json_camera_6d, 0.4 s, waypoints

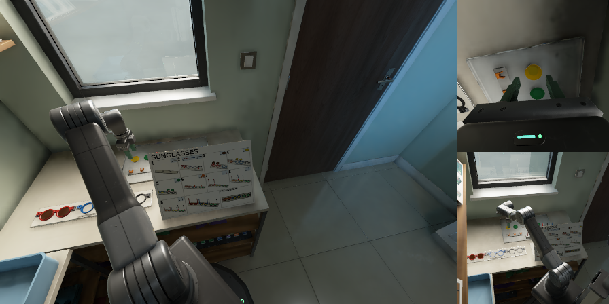R -522 7 991, 0 70 71, -11 -71 70, 54. Base. Head -46 45. Camera 777, 0 -70 -71
{"arm": {"position": [-0.522, 0.007, 0.991], "rotation": [-0.994, 0.079, -0.076, -0.110, -0.705, 0.701], "gripper": 0.054}, "base": [0.000, 0.000, 0.000], "head": [-0.806, 0.789]}

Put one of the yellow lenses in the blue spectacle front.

{"arm": {"position": [-0.524, 0.033, 1.018], "rotation": [-0.994, 0.080, -0.076, -0.110, -0.704, 0.702], "gripper": 0.054}, "base": [0.000, 0.000, 0.000], "head": [-0.806, 0.789]}
